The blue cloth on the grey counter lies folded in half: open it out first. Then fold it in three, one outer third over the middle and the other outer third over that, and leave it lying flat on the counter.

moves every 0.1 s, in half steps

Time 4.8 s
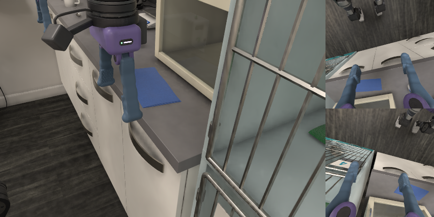C535 R481556345500600500450500587100e434500280 L413561446500600500450500587100e357521502

hold
hold
R501500493500504500500
R502498483498510499500
R502498473498514499500
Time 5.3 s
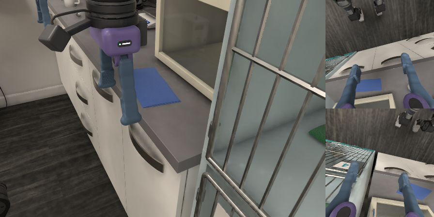C535 R481556342501600499455501589100e433500278 L413561446500600500450500587100e357521502

R503498466498520499500e486502480
R504500456498526499500e480500475
R503500447498532499500e476506469
R500502442498536499500e475512465
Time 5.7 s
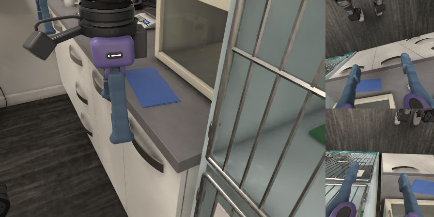C535 R482556332501600499475502597100e429501273 L413561447500600500450500587100e357521502

R495508438500540500500e472516462
R492512435500544500500e470522461
R488518437500546503500e470530461
R486524443502548504500e472536462
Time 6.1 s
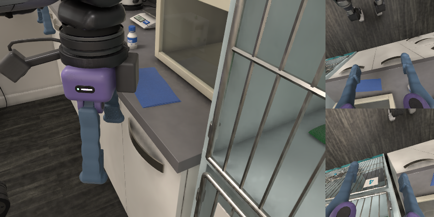C535 R480559318500600499509501600100e423506264 L413561446500600500450500587100e357521502

R483532449502548504500e472542465
R478538458503548505500e475552468
R475544471503548508500e478556473
R475550486504548511500e484558481
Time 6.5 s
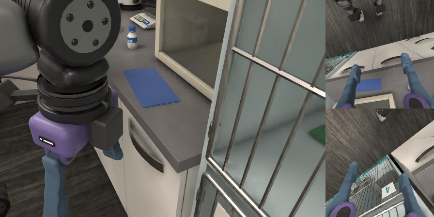C535 R475568310495600503545499589100e417518257 L413561446500600500450500587100e357521502

R475552502505546512500e494566489
R474552518505542512500
R474552533504538511500
R475548547502534513500
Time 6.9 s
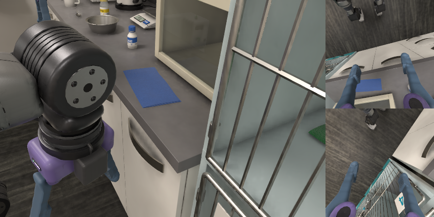C535 R469580315488599509571502571100e416526255 L413561446500600500450500587100e357521502

R476538561502530513500e526404531
R479532574502526510500e539430544
R482526582499524507500e547430559
R482516588499520504500e548460557
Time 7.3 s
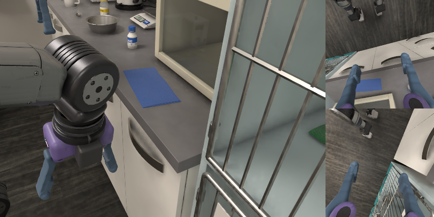C535 R465587331483598511583508555100e424507265 L413561446500600500450500587100e357521502

R481508592497516503500
R481500589497514500500
R481492587495512496500
R482488582494508495500
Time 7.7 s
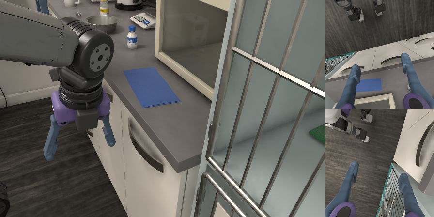C535 R460587350485598509588510546100e433498280 L413561446500600500450500587100e357521502

R484486576495508493500e527482558
R484484568494508492500
R484484558495506490500
R485482551495506490500
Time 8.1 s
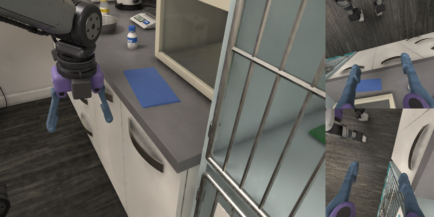C535 R457583364492600504591506540100e438492293 L413561446500600500450500587100e357521502

R488482542495506490500
R490486536495504490500
R492488528497502492500
R493490520498502493500
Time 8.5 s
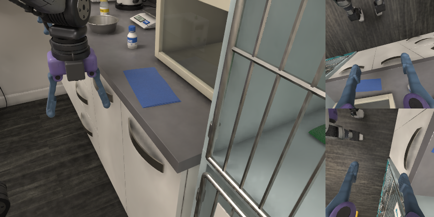C535 R455580371498600500593501537100e438486303 L413561447500600500450500587100e357521502

R497494513498502496500
R499496507
hold
hold
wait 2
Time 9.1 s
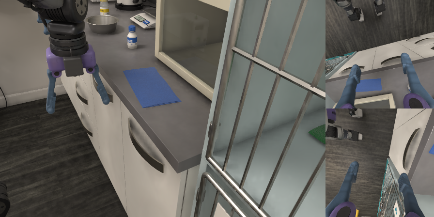C535 R454579373500600500593500537100e438484305 L413561446500600500450500587100e357521502

R504498495501504498500
R510494488501508498500
R517490480501512498500
R523488473504518498500
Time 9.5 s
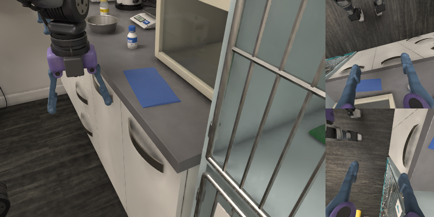C535 R456578370501600501595499531100e437484303 L413561446500600500450500587100e357521502

R527486465504522498500
R528482458506526500500
R530482452506530500500
R533482446507534501500e473504445
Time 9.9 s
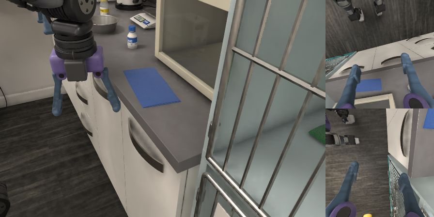C535 R463575361502600505599498512100e433485292 L413561447500600500450500587100e357521502

R532484441511538502500e470510440
R527486438513542503500
R522490437513544506500
R518496439516544509500
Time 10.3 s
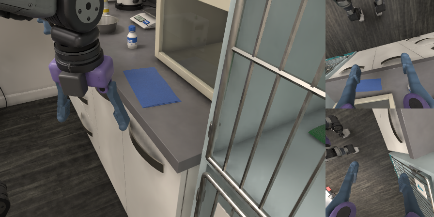C535 R469571348502599515598501480100e426490277 L413561446500600500450500587100e357521502

R513504442519544511500
R505512451521544515500
R500520463523544520500
R494526476526540522500
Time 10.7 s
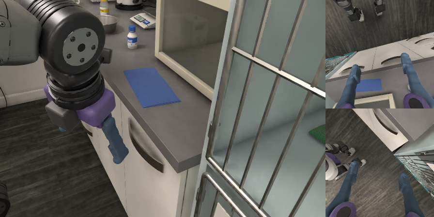C535 R470574337498595531585518450100e419504262 L413561446500600500450500587100e357521502

R487534494528536526500e480588459
R481538516528532529500e488596471
R477540536529528533500e494606482
R471538555529520533500e503608497
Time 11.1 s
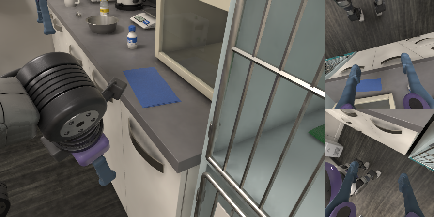C535 R467582340488584553563548438100e416525255 L413561446500600500450500587100e357521502

R470532572528512532500e514606515
R475526578523500525500e522596527
R483518575515488513500e533580541
R492516567510478501500e536558544
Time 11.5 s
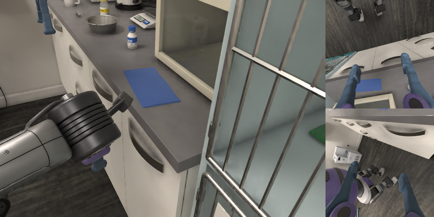C535 R461588356474570566551568448100e421547261 L413561446500600500450500587100e357521502

R498512561508472491500e541544551
R499508562506470487500e542532552
R498504564505468485500e545522558
R498500564502466483500e547512562
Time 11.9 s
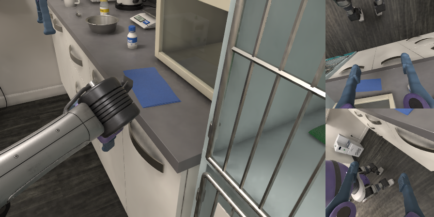C535 R461590370465569563567566465100e430554273 L413561446500600500450500587100e357521502

R498496564499464480500e549502566
R499492562497462479500e548494567
R499490560495464478500e548482570
R500486555494464476500e543472566
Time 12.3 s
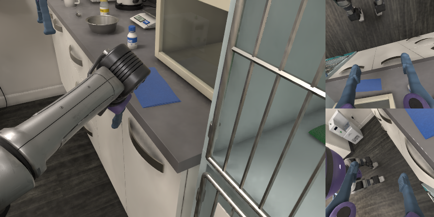C535 R460588384460577550583553486100e441553288 L413561446500600500450500587100e357521502

R502482549492466475500e539466565
R506480545490468475500e536460565
R509478539490468475500e530458560
R510476535488470474500e525450556
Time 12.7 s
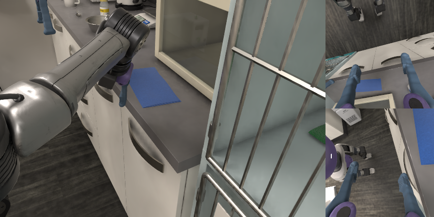C535 R461584394464587534593536506100e449545303 L413561446500600500450500587100e357521502

R512474529485474474500e521446555
R516472524487476475500e517446551
R517472520487478475500e512448547
R518472516486480477500e507452541
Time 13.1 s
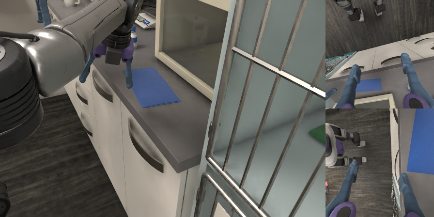C535 R465578400477596518596519521100e453533314 L413561446500600500450500587100e357521502

R518470513487482478500e504452535 Le501498498
R518472510489486480500e503454534
R516472506489488482500e499460523
R515474505490490484500e499466523
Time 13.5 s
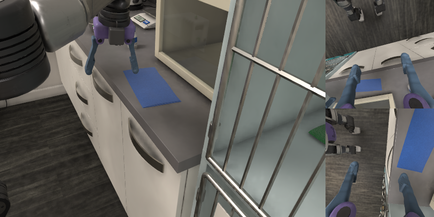C535 R468572402490599507595507531100e453523321 L413561446500600500450500587100e357521502

R513478503490492487500e497468519
R511482502492494491500e497474513
R509486502494496492500e498482514
R507490501497496495500e499490507
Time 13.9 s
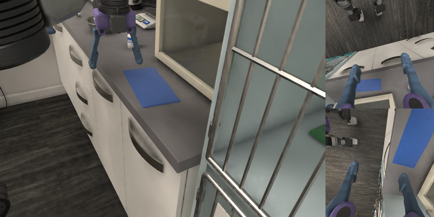C535 R471568403499600501593501536100e453517325 L413561446500600500450500587100e357521502

R503496500498498496500e499494502
hold
R499500502500500500500
hold
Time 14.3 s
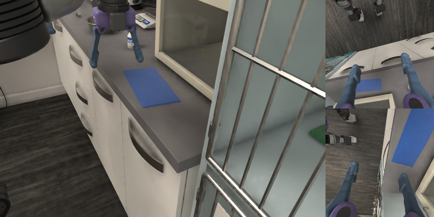C535 R471567403500600500593500537100e453516325 L413561447500600500450500587100e357521502

R500500500
R505502507500500500468 L498500506
R514506523502500501500 L489500519
R524510542 L479500537
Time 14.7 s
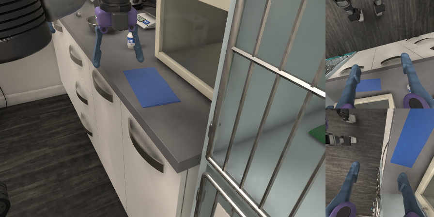C535 R473568405500600500593500537086e453517328 L412561448500600500450500587100e356521504

R531514559503500500500 L470500553
R536518568503500500500 L468500559
R538522569503500500500 L472500547
R541524569504500501500 L480500533
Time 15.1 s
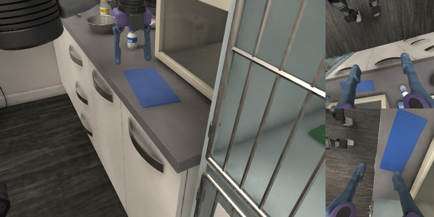C535 R481571419499600502593501537068e451520344 L406561460500600500451500587100e345522510

R542528568 L491500516
R534526561503500500500
R525520545504500498500
R516512527
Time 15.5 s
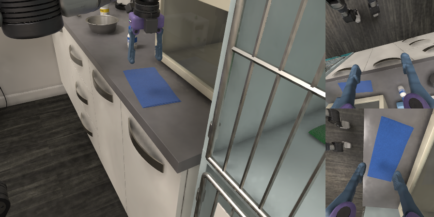C535 R488577432497600504593501537068e443524364 L404561462500600500450500587100e344523511

R508506512
hold
R502500501500500500500
hold
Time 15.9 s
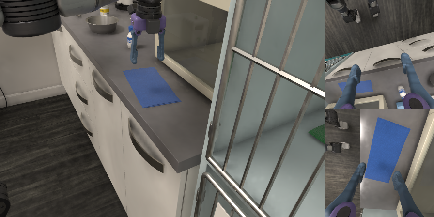C535 R489578434498600505593500537068e441524367 L404561462500600500450500587100e344523511

hold
R506534505509500502500
R511568509518500507500
R512580510523500510500
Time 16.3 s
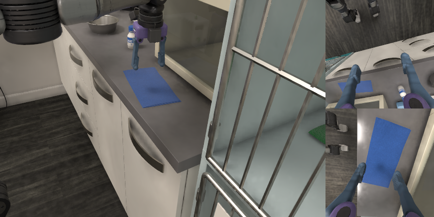C535 R490585435495599511593500537068e442529366 L404561462500600500450500587100e344523511

R511572509523500510500
R505560507520500507500
R502548504515500505500
R503534500509500502500
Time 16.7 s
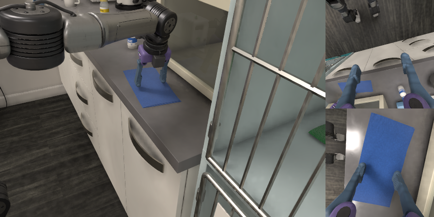C535 R491599436490596525593500537068e443538363 L404561462500600500450500587100e344523511

R502522501506500502500
hold
hold
hold
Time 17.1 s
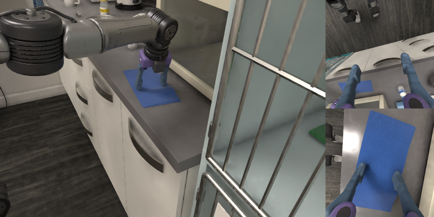C535 R492600436489595528593499537068e444539362 L404561461500600500450500587100e344523511

L502502501
R498510499499500502490
R494508498493500499500
R491508495487500497490
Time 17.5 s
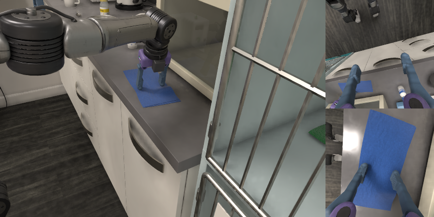C535 R491600436491596526593499537058e444539362 L404561462500600500450500587100e344523511

R487508494483500496490
R485508493480500496490
R485508495481500494490
R487508494483500496500
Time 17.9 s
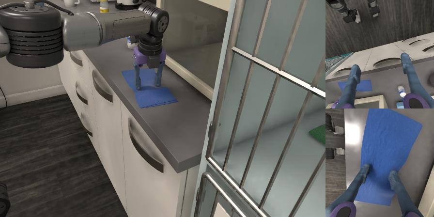C535 R489601435496599514593499537048e443537364 L404561462500600500450500587100e344523511

R487508494484500497490
R487508494487500497490
R487508494489500498490
R488506492489500498490
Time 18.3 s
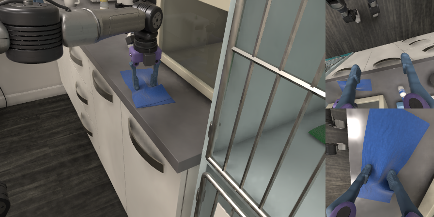C535 R487601434499600505593499537039e442536366 L404561462500600500450500587100e344523511

R487506494490500499490
R487504494493500499490
R487504494496500499490
R490504494497500500490
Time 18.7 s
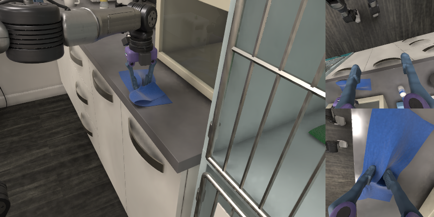C535 R484601433500600501593499537018e443536365 L404561462500600500450500587100e344523511

R495502496499500502490
R498502499499500502491
R498500499499500502495
hold
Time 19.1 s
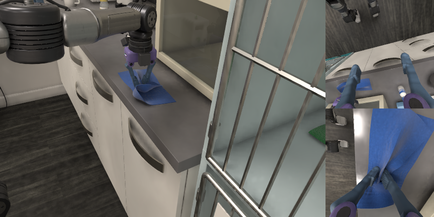C535 R484601433499600500593501537003e443536365 L404561462500600500450500587100e344523511

R500500500
hold
hold
hold
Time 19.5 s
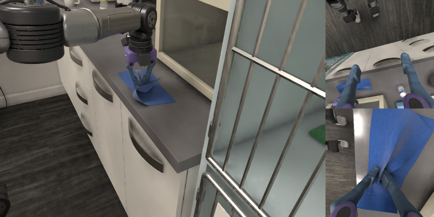C535 R484601433499600500593501537003e443536365 L404561462500600500450500587100e344523511

hold
hold
hold
R498482499501500496500
R497464500502500491500
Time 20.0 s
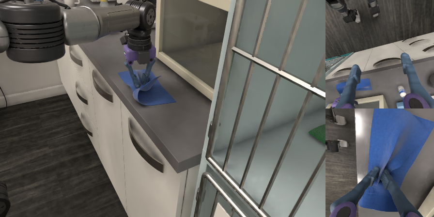C535 R483599433502600501593498537003e443535364 L405561462500600500450500587100e344523511

R494454498505502488500
R487454494505500488500
R479462490506500487500
R471476488506500484500
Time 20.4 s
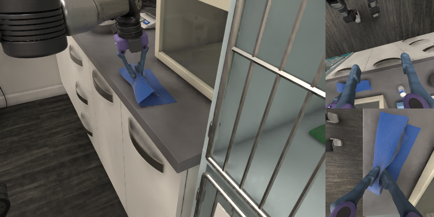C535 R480590431512599505592487536003e448528354 L404561462500600500450500587100e344523511

R466494487506500484500
R466510487506500484500
R469522487507500485500
R472528489507500485500
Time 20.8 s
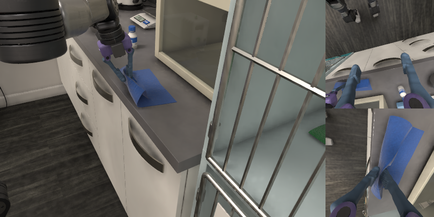C535 R473592428525596510590473535003e451526345 L404561462500600500450500587100e344523511

R474532491506500487500
R478534492505500488500e502500491
R484532494503500490500e501502496
R490526497502500491500
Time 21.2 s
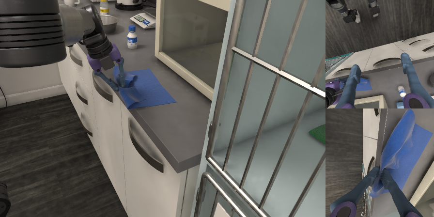C535 R468599427533593513587464534003e452527342 L404561462500600500450500587100e344523511

R494514498
R498506499501500498500
hold
hold
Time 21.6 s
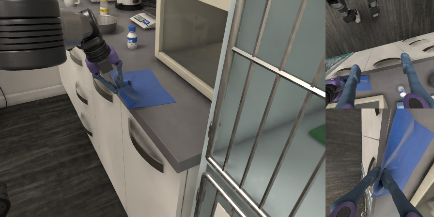C535 R468601427535593514586462534003e452528342 L404561462500600500450500587100e344523511

R500500500500500500513
hold
hold
hold
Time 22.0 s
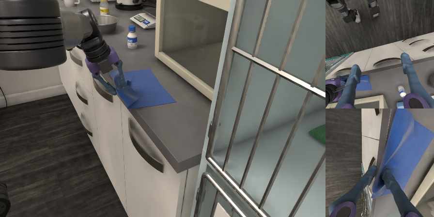C535 R468601427535593514586462534016e452528342 L404561462500600500450500587100e344523511

R500498500499500502514
R497498497
R494496495499498504511
R501484498493498515500
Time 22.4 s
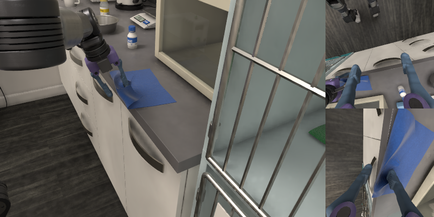C535 R467600426532594513587466535040e452528341 L404561462500600500450500587100e344523511

R512470508489500525496
R531470516488500529500
R548480520488500529500
R553498522489500528500
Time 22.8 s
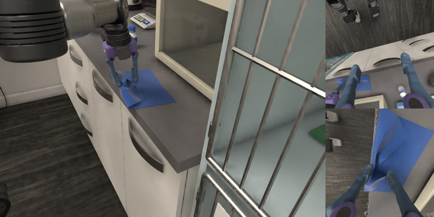C535 R475594430510599504592489537036e450528349 L404561462500600500450500587100e344523511

R548510520490500523500
R541518517494500516500
R529528512
R518530507500500500500
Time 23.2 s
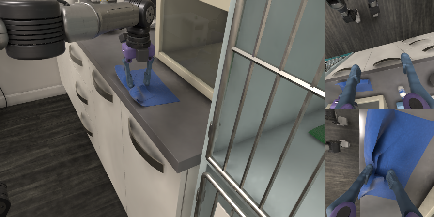C535 R482599433499600500593501538036e444533363 L404561462500600500450500587100e344523511

R510524503
R501514496
R495514485498496499500
R491514474498492499500
